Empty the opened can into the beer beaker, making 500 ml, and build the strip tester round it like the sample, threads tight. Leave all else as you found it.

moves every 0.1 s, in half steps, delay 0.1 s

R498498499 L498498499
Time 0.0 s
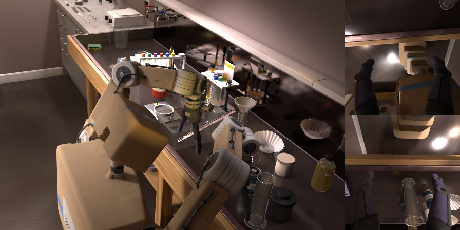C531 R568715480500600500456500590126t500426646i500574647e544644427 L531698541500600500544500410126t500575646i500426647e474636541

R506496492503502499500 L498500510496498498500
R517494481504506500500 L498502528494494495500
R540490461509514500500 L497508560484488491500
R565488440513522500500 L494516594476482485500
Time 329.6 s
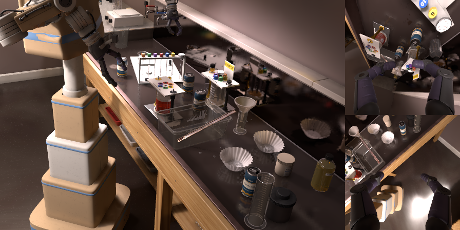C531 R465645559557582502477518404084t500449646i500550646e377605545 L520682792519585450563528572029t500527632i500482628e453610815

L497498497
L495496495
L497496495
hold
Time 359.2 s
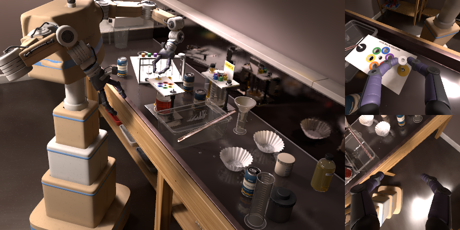C531 R464674559557582502477518404084t500449646i500550646e378635545 L497711722461564434414500551016t500517647i500485647e476648792

hold
hold
hold
hold
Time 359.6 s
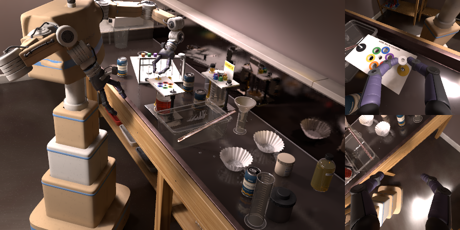C531 R464674559557582502477518404084t500449646i500550646e378635545 L497712722461564434414500551016t500517647i500484647e476648792

hold
hold
L500498502
L501500504
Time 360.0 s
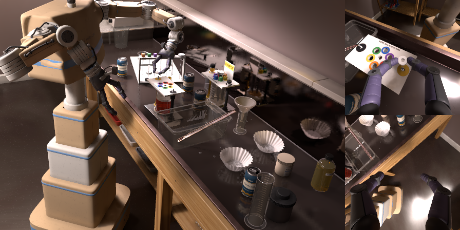C531 R464674559557582502477518404084t500449646i500550646e378635545 L497712722461564434414500551016t500517647i500484647e476648792

L502504507
L502506509
L504508509
L504510509
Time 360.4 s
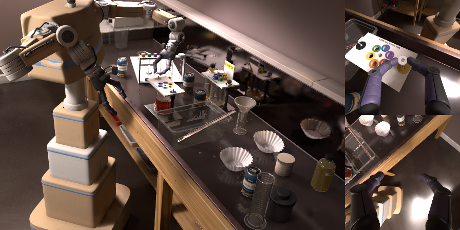C531 R464674558557582502477518404084t500449646i500550646e378635545 L498713724461564434414500551016t500517647i500484647e477648791

L502510507
L501508504
L499506504
L498504501
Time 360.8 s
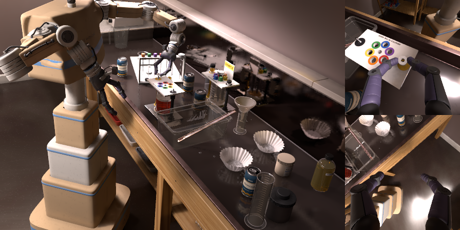C531 R464674559557582502477518404084t500449646i500550646e378635545 L499715725461564434414500551016t500517647i500484647e477648789

L496504501
hold
hold
L498498501
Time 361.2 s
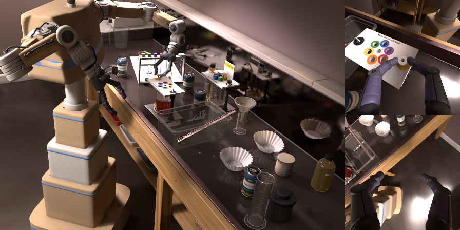C531 R464674559557582502477518404084t500449646i500550646e378635545 L499716725461564434414500551016t500517647i500484647e477649789

hold
hold
hold
hold
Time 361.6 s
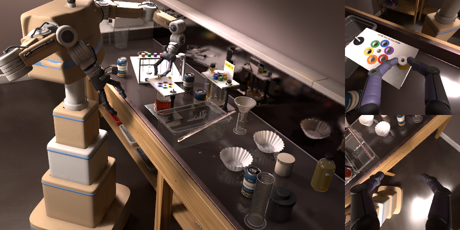C531 R464674558557582502477518404084t500449646i500550646e378635545 L499716725461564434414500551016t500517647i500484647e477649789

hold
L496496499
hold
hold
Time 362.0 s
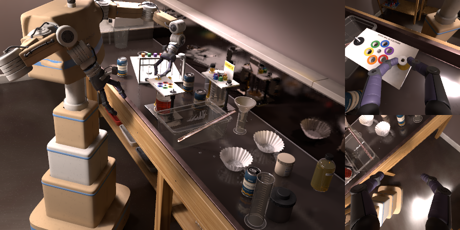C531 R464674559557582502477518404084t500449646i500550646e378635545 L499716725461564434414500551016t500517647i500484647e477649789

hold
L498500501
hold
L496502501
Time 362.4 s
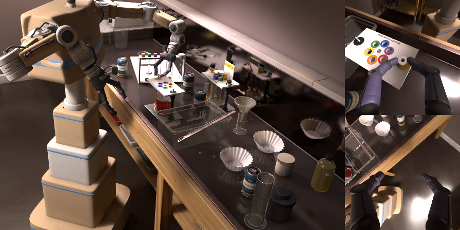C531 R464674559557582502477518404084t500449646i500550646e378635545 L499717725461564434414500551016t500517647i500484647e477649789

L496504501
L498508501
L498508501
L498506501
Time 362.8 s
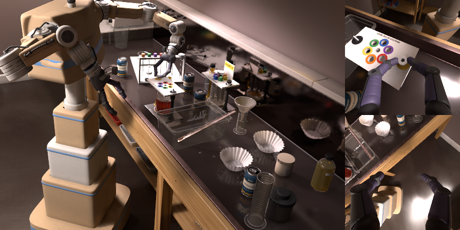C531 R464674559557582502477518404084t500449646i500550646e378635545 L499718725461564434414500552016t500517647i500484647e477650789

hold
L498500500
hold
hold
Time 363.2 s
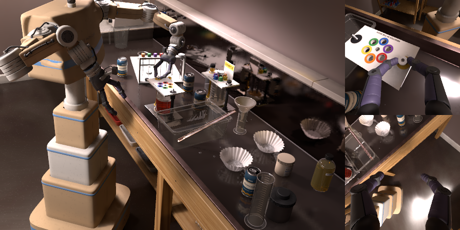C531 R464674559557582502477518404084t500449646i500550646e378635545 L499719725461564434414500551016t500517647i500484647e478650788

hold
Lt500497499i500504499
Lt500499500i500501500
Lt500502500i500498500
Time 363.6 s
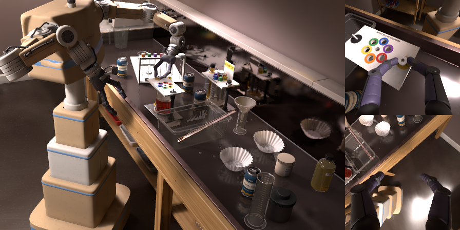C531 R464674559557582502477518404084t500449646i500550646e378635545 L499719725461564434414500551017t500518647i500484647e478650788

Lt500504500i500496500
Lt500509499i500490499
hold
Lt500504500i500494500
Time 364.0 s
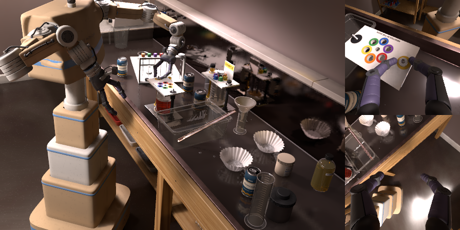C531 R464674558557582502477518404084t500449646i500550646e378635545 L499719725461564434414500551029t500524646i500478647e478650788

Li500498500
L496492501t500499500
L496484501
L498474501e501482502
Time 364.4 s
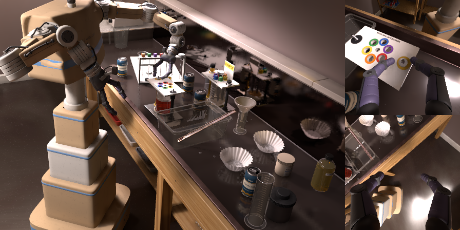C531 R464674559557582502477518404084t500449646i500550646e378635545 L499718724461564434414500552035t500526646i500475647e478650789

L498460501
L496458501
L496466501
L498478501
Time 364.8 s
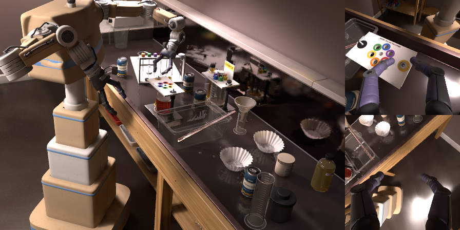C531 R464674559557582502477518404084t500449646i500550646e378635545 L499711725461565434414501551034t500525646i500475647e477646791

hold
hold
hold
Lt500503501i500498501
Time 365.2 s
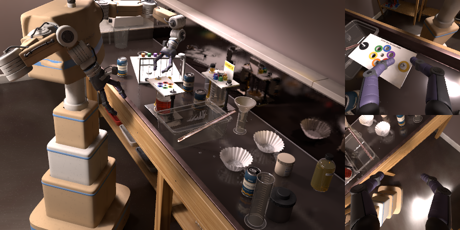C531 R464674559557582502477518404084t500449646i500550646e378635545 L499710725461564434414500551034t500525646i500475647e477645791

Lt500514504i500486504
Lt500530504i500469504
Lt500543500i500459500
Lt500535496i500464496
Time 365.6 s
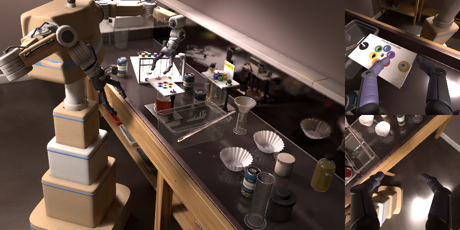C531 R464674559557582502477518404084t500449646i500550646e378635545 L499710725461564434414500551074t500546651i500455651e477645791

hold
Lt500508497
hold
Lt500501500
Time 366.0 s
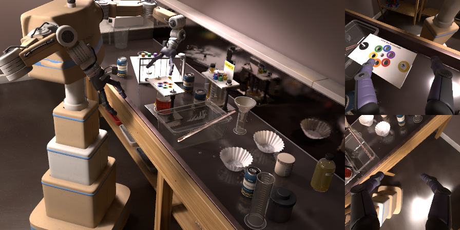C531 R464674559557582502477518404084t500449646i500550646e378635545 L499710725461564434414500551126t500575646i500427647e477645791

hold
L500498510499500496500t500487500i500512500
L504498528497502489500
L511498556492506475500i500511500
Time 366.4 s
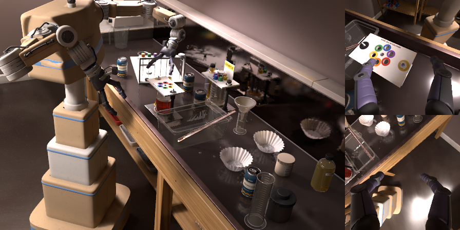C531 R464674558557582502477518404084t500449646i500550646e378635545 L500710726462565434414502552119t500568647i500433647e476645792

L521498591487508460500t500493499i500510499
L528496616486510447500t500494500i500511500
L530494624490512440500t500494500i500511500
L530488622493514437500t500494500i500512499
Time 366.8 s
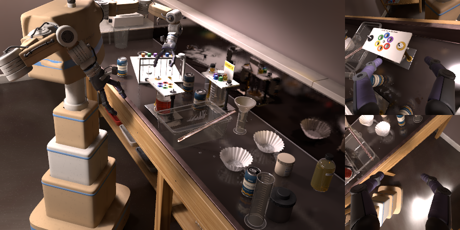C531 R464674559557582502477518404084t500449646i500550646e377635545 L505710746479568430424533555095t500558646i500446647e468643802

L529480618497514436500t500493500i500512496
L528468614501514435500t500492500i500512491
L528454607504514433500t500492500i500514485
L523452608508514434500t500492497i500511487
